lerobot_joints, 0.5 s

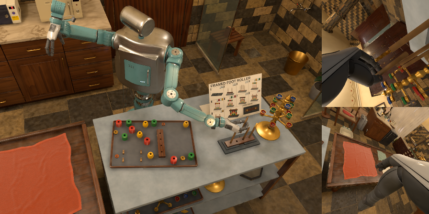R joints 122 58 -54 93 84 -115 31, 445 -363 1315, 0 0 -100, 100 0 0, 96, tips 15 -12 123, 21 106 124, 4 106 125. L joints 84 7 104 82 -39 18 -121, 291 781 1018, -77 64 -6, -63 -77 -9, 7, tips 14 -35 124, 24 -56 125, 6 -57 125. Torso joints 290. Base. Camera 1449 569 2281, -64 -18 -75, -35 94 7
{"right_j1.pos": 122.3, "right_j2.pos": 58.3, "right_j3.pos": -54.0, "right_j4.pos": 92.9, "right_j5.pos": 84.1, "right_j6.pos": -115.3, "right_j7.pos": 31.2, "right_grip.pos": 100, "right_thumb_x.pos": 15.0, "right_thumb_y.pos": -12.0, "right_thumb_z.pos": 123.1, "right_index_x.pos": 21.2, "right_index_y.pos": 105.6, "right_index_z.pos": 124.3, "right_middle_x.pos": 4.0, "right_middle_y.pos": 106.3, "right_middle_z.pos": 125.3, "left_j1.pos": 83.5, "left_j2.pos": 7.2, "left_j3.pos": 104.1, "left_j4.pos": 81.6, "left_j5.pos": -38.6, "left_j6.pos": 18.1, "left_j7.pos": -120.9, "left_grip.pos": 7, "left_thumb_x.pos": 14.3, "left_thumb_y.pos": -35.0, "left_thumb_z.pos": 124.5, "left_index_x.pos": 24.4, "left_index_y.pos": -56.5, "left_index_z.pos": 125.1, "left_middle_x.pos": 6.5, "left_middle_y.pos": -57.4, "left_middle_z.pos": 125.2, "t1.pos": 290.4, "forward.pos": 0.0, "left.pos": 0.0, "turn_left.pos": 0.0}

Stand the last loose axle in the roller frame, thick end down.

{"right_j1.pos": 122.3, "right_j2.pos": 58.3, "right_j3.pos": -54.0, "right_j4.pos": 92.9, "right_j5.pos": 84.1, "right_j6.pos": -115.3, "right_j7.pos": 31.2, "right_grip.pos": 100, "right_thumb_x.pos": 15.0, "right_thumb_y.pos": -12.0, "right_thumb_z.pos": 123.1, "right_index_x.pos": 21.2, "right_index_y.pos": 105.6, "right_index_z.pos": 124.3, "right_middle_x.pos": 4.0, "right_middle_y.pos": 106.3, "right_middle_z.pos": 125.3, "left_j1.pos": 73.8, "left_j2.pos": 9.3, "left_j3.pos": 108.4, "left_j4.pos": 71.3, "left_j5.pos": -38.2, "left_j6.pos": 23.4, "left_j7.pos": -120.2, "left_grip.pos": 0, "left_thumb_x.pos": 15.5, "left_thumb_y.pos": -48.8, "left_thumb_z.pos": 119.6, "left_index_x.pos": 22.4, "left_index_y.pos": -50.3, "left_index_z.pos": 123.1, "left_middle_x.pos": 5.9, "left_middle_y.pos": -50.3, "left_middle_z.pos": 122.3, "t1.pos": 290.4, "forward.pos": 0.0, "left.pos": 0.0, "turn_left.pos": 0.0}
